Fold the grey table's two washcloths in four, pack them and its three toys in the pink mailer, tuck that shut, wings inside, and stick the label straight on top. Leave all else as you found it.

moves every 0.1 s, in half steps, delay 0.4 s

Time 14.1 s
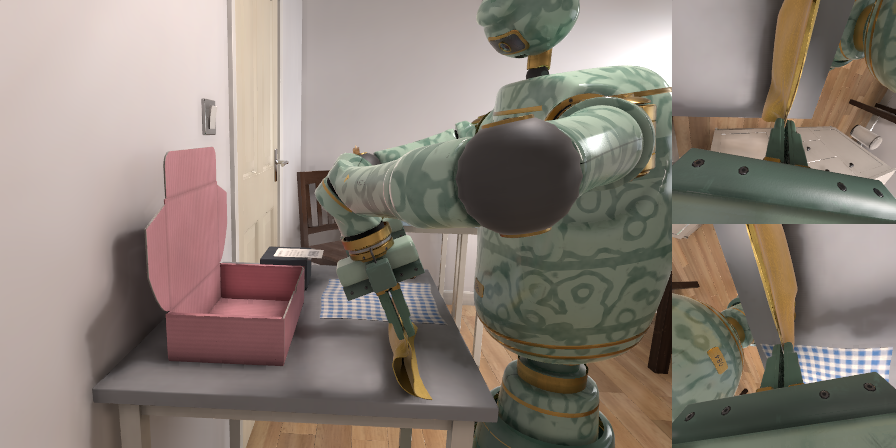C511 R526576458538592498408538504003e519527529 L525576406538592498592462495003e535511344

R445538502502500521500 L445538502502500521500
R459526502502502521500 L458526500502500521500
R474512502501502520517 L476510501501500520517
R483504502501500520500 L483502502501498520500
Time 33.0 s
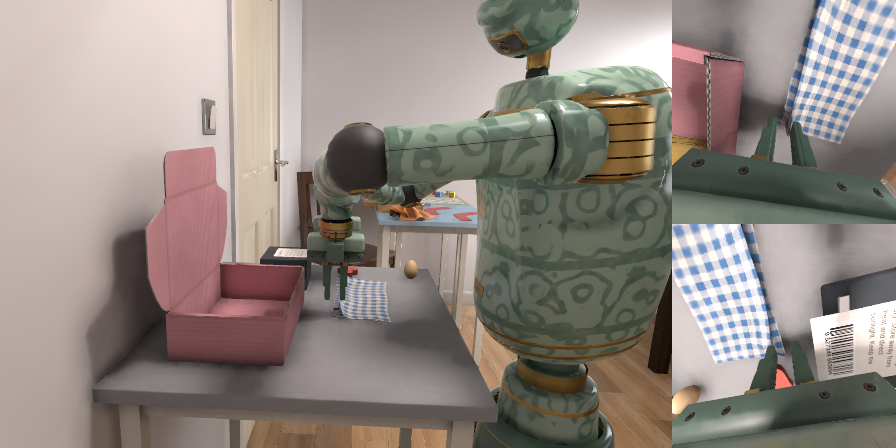C511 R503584526500600500400500503020e553542577 L503584475500600501600500497019e509510406

R501504457492432497500e482524467 L560504540509432505500
R498506459494432496525e479520461 L543506539509432505518
R498508459495434494500e478518460 L530508539509432505500
R502510459495434494512 L521510539507432505512
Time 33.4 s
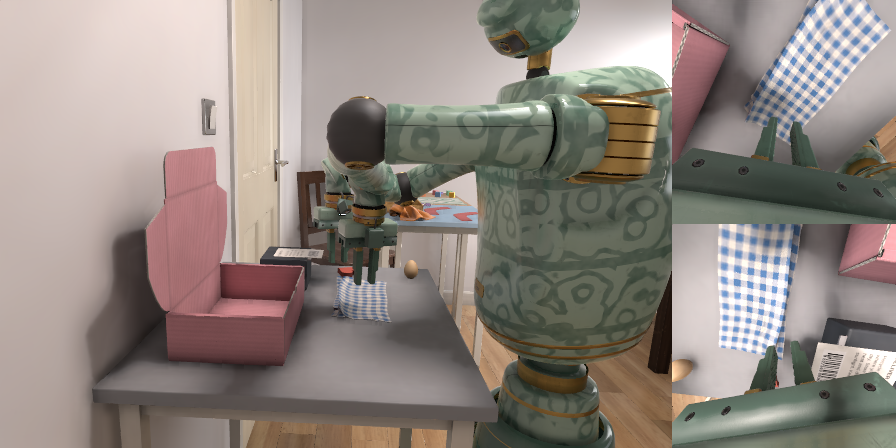C511 R504579519502600495407500463020e549540576 L519579481498600505593500537019e509502409

R510510462495434494500 L514510538505434506500
R514510464495434494513e476500474 L507510537504434509513e521496557
R519512466496434493500e474490479 L501510533504432509500e520512550
R522510472499438494500e476488483 L497510526504438507500e517518540
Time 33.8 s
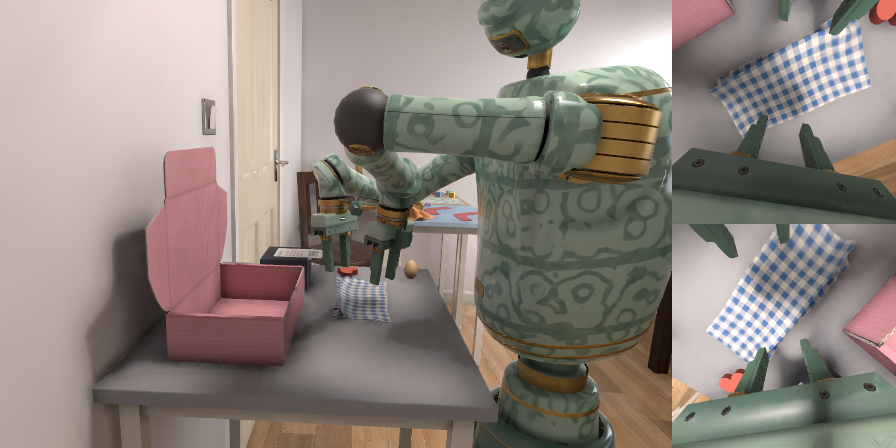C511 R504581509512599493443501418057e544546565 L528581491489599508557500582057e512497425

R514506484500462496500 L499506516503462505500e511512523
hold
hold
hold
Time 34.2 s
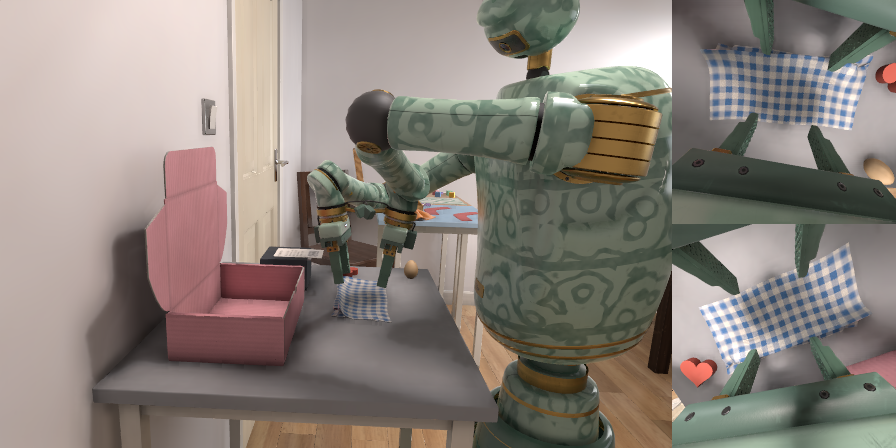C511 R508584502520598498490500400070e538544560 L529584498480598502510500599070e516498436

R500522500500506500500 L487522495500506500500e491536486
R500542500500510500500 L475542494500510500500e489560477
R499540498 L482540495e495546485
R500524500 L495524498e500524496
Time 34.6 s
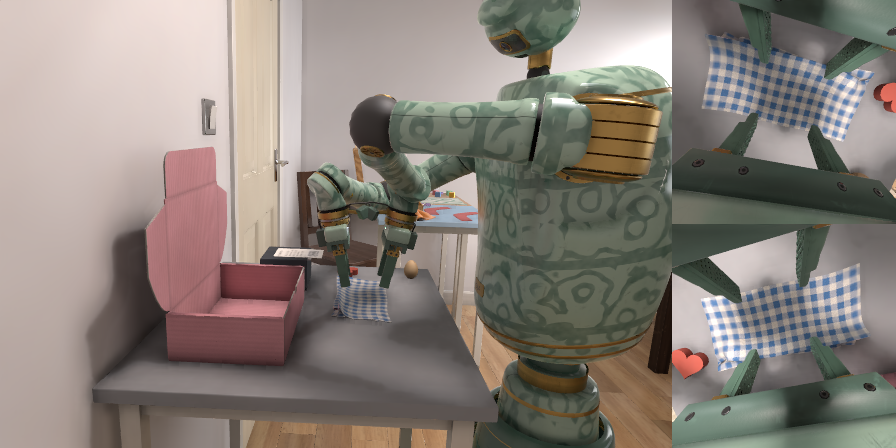C511 R508584501521598499495500400070e538544559 L529584499479598501505500600070e517499438

R503518501 L502520499e501522497
R500516500 L500516500e501524497
R499510498 L502510499
hold
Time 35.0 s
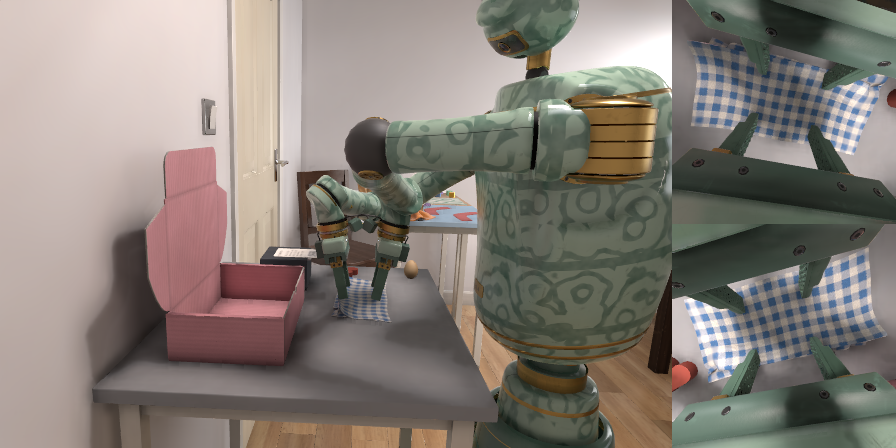C511 R508592501521598498491500400070e541549557 L525591498480598502509500600070e516508435

hold
R500510500500500500490 L500508500500500500490
R500510500500500500490 L500508500500500500490
R500510500500500500490 L500508500500500500491
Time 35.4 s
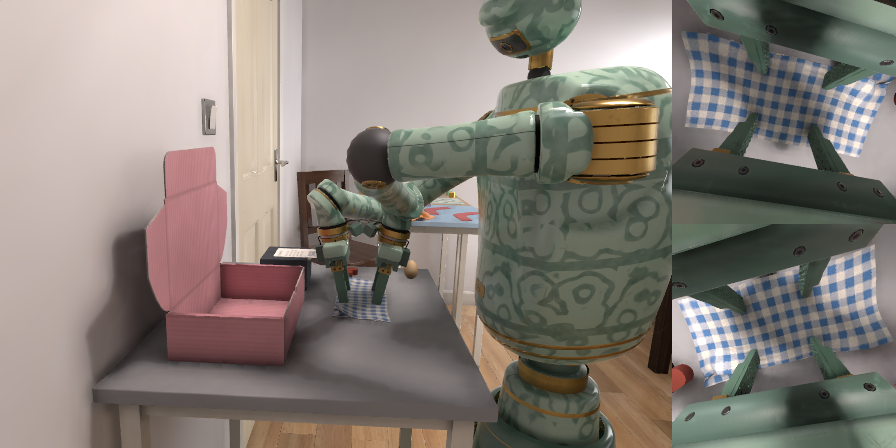C511 R508593501521598498491500400070e542551557 L525593498479598502509500600070e516512434

R501510502
R501510502499500498497
hold
R501512502500500500490 L499510498499500498490
R501512502500500500490 L499510498499500498490
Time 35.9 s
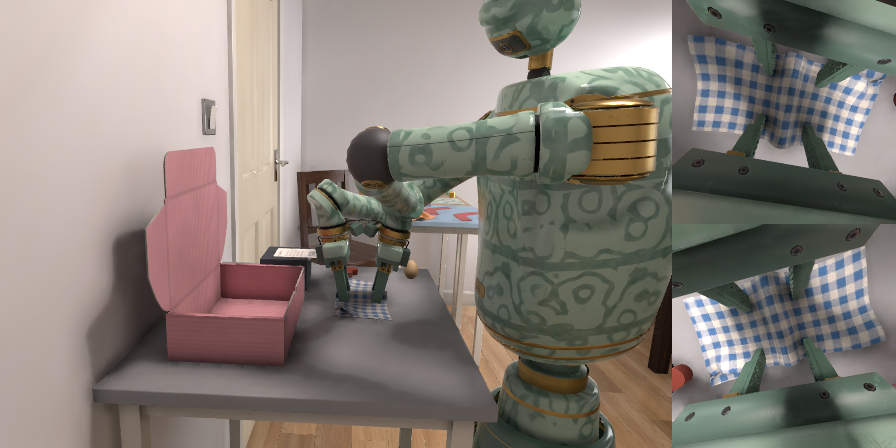C511 R508593501520598498491500400053e542551557 L525593498479598502509500600052e516511434

R501514502500500500490 L500512500500500500490
R501514502499500498490 L500512500500500500490
R501516502499500498490 L501514497499500498490
R501518502502500499490 L501516497499500498490
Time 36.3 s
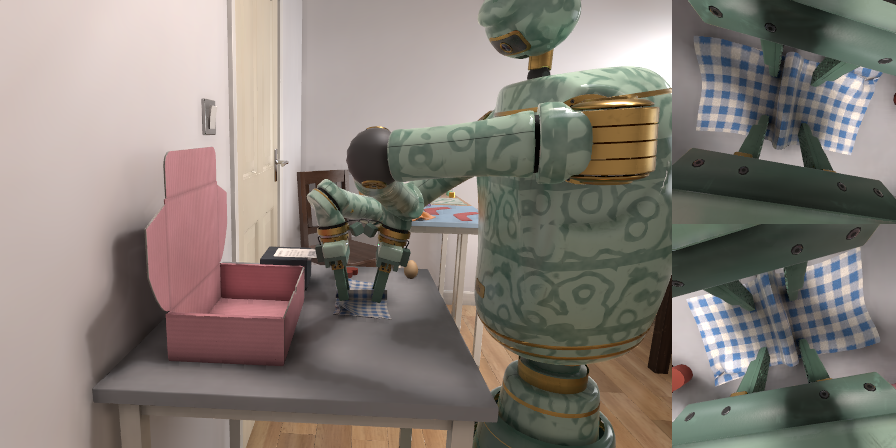C511 R508593501520598498491500400041e542551557 L525593498479598502509500600042e516512434

R503518501502500499490 L500516500499500498490
R503518501499500498490 L500516500499500498490
R501506502499500498493 L500504500500500500490
R501482502501500497493 L501480497500500500493
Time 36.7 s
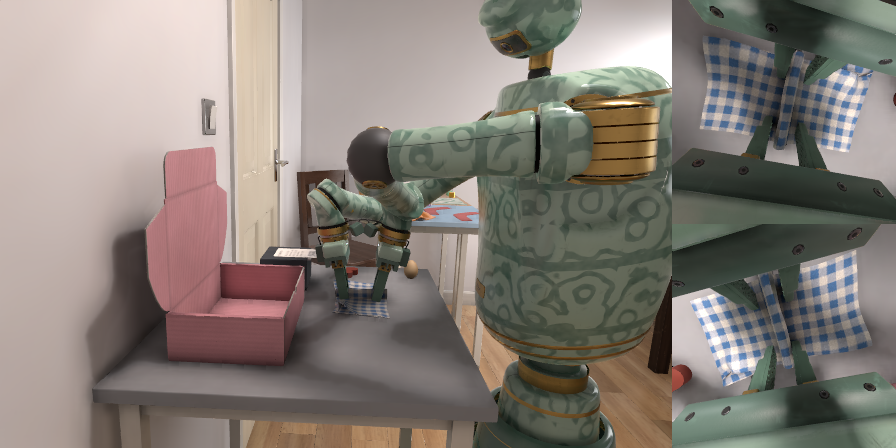C511 R508593501520598498491499400023e542552557 L525593498479598502509500600023e516512434

R501470502500500500495 L502468499499502498493
R503478501500500500495 L504478500500502500495
L504492500500500500495
L500500500500500500495
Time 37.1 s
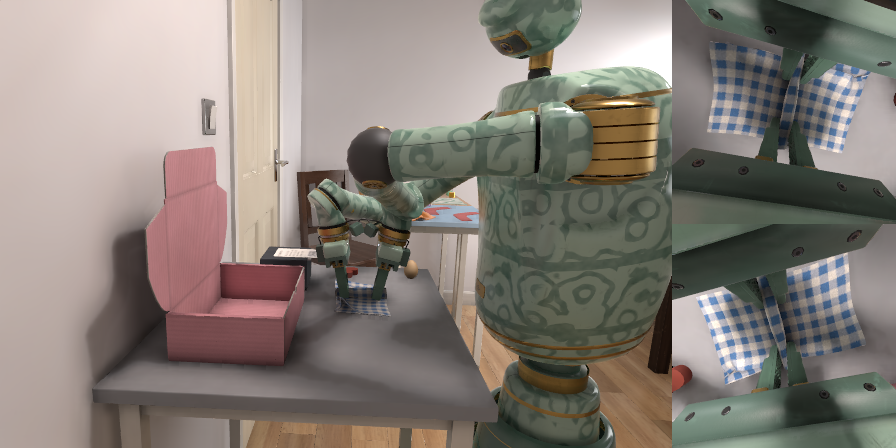C511 R508593501520598498491500400010e542551557 L525593498479598502509500600014e516511434

L500500500
hold
hold
hold
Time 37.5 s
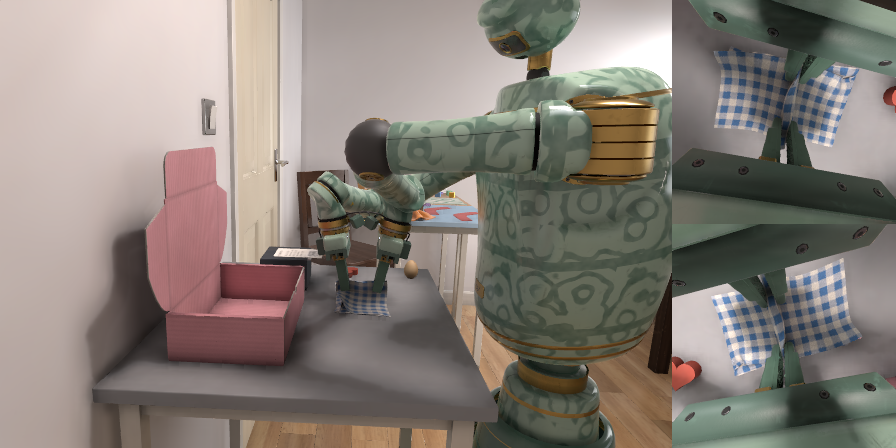C511 R508589501521598498491500400005e540548558 L525589498479598502510500600009e515508434

R502462499 L500464500
R502424499 L500426500
R501412497 L498412496
R500414496500504500500 L496414493499502498500
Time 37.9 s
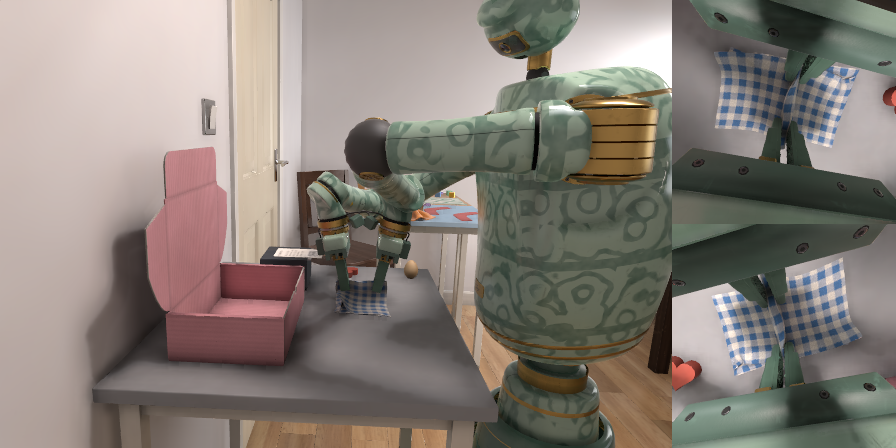C511 R508589501521598498491500400005e540548558 L525589498479598502510500600009e515508434

R494416492500520500500 L488416479499518498500
R488420488499538498500 L480420463500538500500
R480424481499552498500 L470424448500554500500e478486415
R473428477499562498500 L462428441498562501500
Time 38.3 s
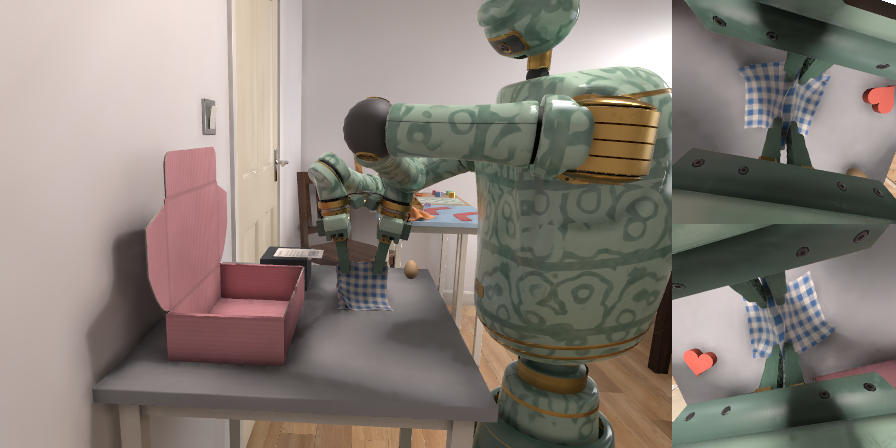C511 R508574501520598498490500400005e533534562 L525574498479598502510500599009e514495431

R471436476499564498500 L452438439498564501500
R466442476500564500500 L447446441497566499500
R455454475499564503490 L433456444496564502500
R443468474497562508500 L416468447496562506500
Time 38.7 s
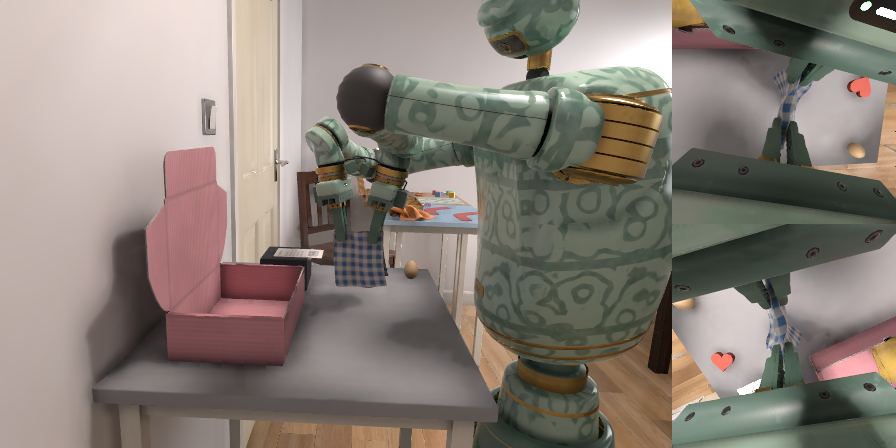C511 R504556497518598491459500409005e528519563 L519556489481598509541499591009e510490413

R432482475496560511500 L406484453495560509500
R426494476496558511500 L399494458495558512500
R424500477497556512500 L397500461495556512500e502548477
R424502477497554512500e485512465 L397502463496554511500
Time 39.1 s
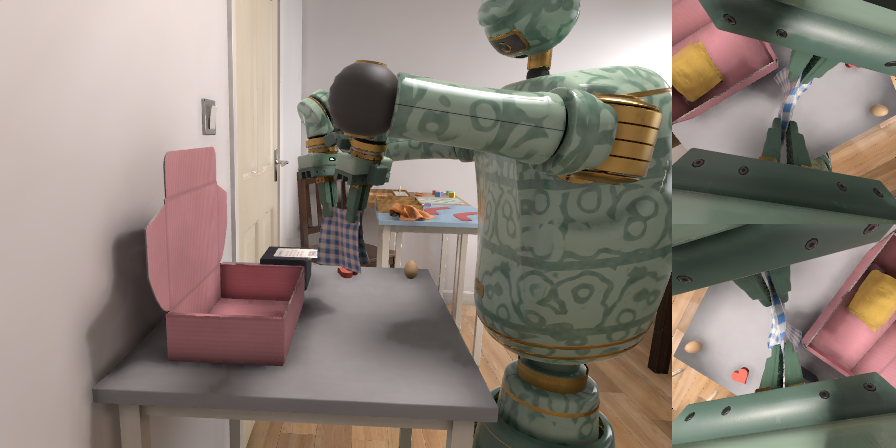C511 R497546492513598484424499435004e525511561 L508545478486598516576501565009e509493397

R422506478496552515500e486518462 L396504469495550513500
R421512483498544519500 L396508478496542520500
R419516493501526529500 L404516489498524528500
R416520501501508538500 L411522495501506538500
